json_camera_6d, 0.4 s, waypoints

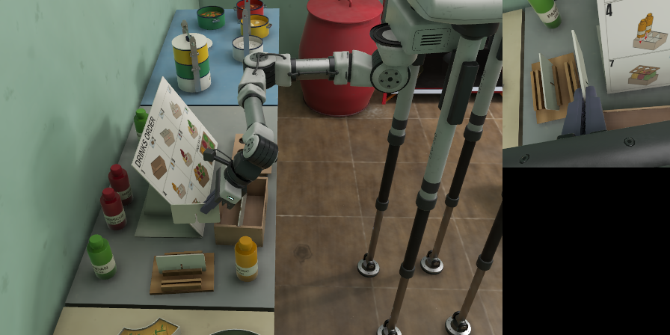R -114 100 1289, -61 61 50, -1 -64 77, 2. Base. Camera 1065, -3 -76 -65
{"arm": {"position": [-0.114, 0.100, 1.289], "rotation": [-0.793, -0.459, -0.400, -0.014, -0.644, 0.765], "gripper": 0.002}, "base": [0.000, 0.000, 0.000]}

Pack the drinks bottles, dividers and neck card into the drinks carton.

{"arm": {"position": [-0.052, 0.044, 1.329], "rotation": [-0.794, -0.486, -0.366, 0.047, -0.648, 0.760], "gripper": 0.000}, "base": [0.000, 0.000, 0.000]}
